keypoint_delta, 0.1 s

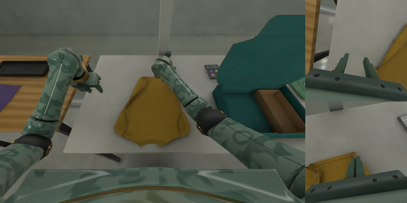R 88 508 508, 23 80 55, 97 -19 -13, 3. L -282 454 356, -1 98 21, 100 0 0, 45. Base. Head 0 57. Camera 565, 0 84 54, 100 0 0

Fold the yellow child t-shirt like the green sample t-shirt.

R481505497513499499504500499 L500500500 B500500500 E500499
